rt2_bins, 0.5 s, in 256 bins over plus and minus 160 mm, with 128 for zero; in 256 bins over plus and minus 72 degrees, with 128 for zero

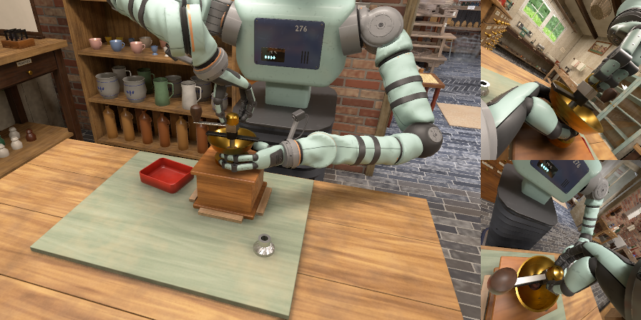R 463 -49 214, 0 -1 -100, -71 70 0, 29, tips 13 19 105, 20 61 106, 6 61 105. L 464 -54 135, -9 -100 -3, -100 9 0, 49, tips 12 -10 105, 17 -69 105, 3 -74 106. Base. Camera 1073 136 488, -83 -23 -51, -27 96 2

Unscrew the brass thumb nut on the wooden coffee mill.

0 129 127 128 128 128 39 161 128 128 128 128 128 128 128 128 128 128 128 128 128 128 128 148 128 128 128 128 128 128 128 128 128 128 128 128
